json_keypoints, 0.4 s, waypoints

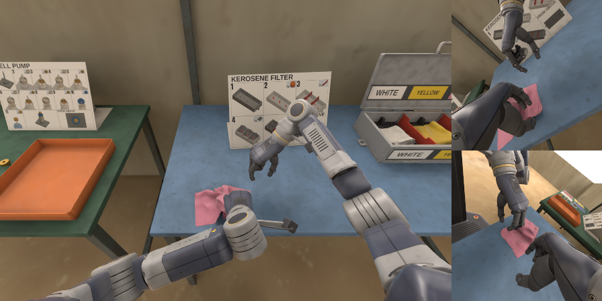R 531 -122 77, -10 -2 -99, -27 96 0, 29, tips 15 16 124, 15 77 126, 6 44 74, -10 40 66, -22 39 60. L 411 -51 44, 14 0 -99, -99 0 -14, 26, tips 15 -26 125, 23 -68 125, 6 -68 125, -10 -40 66, -21 -39 60. Base. Head 0 45. Camera 115 -1 616, 70 0 -71, 0 -100 0
{"right": {"points": [542.9, -119.1, 196.7, 537.9, -145.6, 77.2, 524.7, -98.4, 77.4], "thumb": [14.7, 16.4, 124.4], "index": [15.1, 77.1, 125.7], "middle": [6.5, 43.6, 74.3], "ring": [-9.7, 40.1, 66.0], "little": [-21.6, 39.2, 59.6]}, "left": {"points": [394.8, -52.0, 163.1, 388.1, -51.5, 41.1, 434.1, -51.4, 47.4], "thumb": [15.1, -26.2, 124.6], "index": [23.3, -67.6, 125.3], "middle": [5.9, -67.5, 125.0], "ring": [-9.6, -40.2, 66.0], "little": [-21.4, -39.1, 59.5]}, "base": [0.0, 0.0, 0.000], "head": [-0.002, 0.786]}

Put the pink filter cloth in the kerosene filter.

{"right": {"points": [543.5, -119.5, 196.4, 538.5, -146.0, 76.9, 525.3, -98.7, 77.0], "thumb": [14.9, 16.5, 124.4], "index": [15.8, 77.5, 125.8], "middle": [6.5, 43.7, 74.4], "ring": [-9.7, 40.1, 65.8], "little": [-21.2, 39.3, 58.8]}, "left": {"points": [400.4, -49.7, 134.3, 393.6, -49.2, 12.2, 439.9, -49.1, 18.6], "thumb": [14.8, -26.4, 124.4], "index": [23.3, -67.1, 125.4], "middle": [6.0, -67.0, 124.7], "ring": [-9.7, -39.5, 66.0], "little": [-21.2, -39.2, 59.9]}}
